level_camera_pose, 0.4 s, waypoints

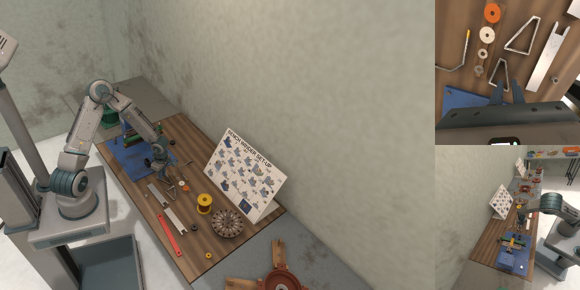R -194 1158 980, 0 100 0, -45 0 -89, 17. Base. Camera 2033, 6 68 73, 100 -9 0
R452789495500600500455500411017 B500500500

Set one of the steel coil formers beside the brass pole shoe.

R451800495500600500456500410017
